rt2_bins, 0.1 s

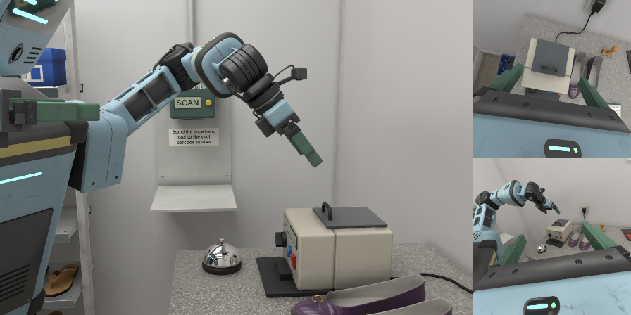R 354 -4 379, 34 94 -7, 94 -34 2, 110. L 494 442 262, 50 35 -79, 58 -82 0, 110. Camera 849 -407 433, -51 84 -19, 85 52 0

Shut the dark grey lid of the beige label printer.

1 128 128 128 128 128 128 0 128 128 128 128 128 128 0
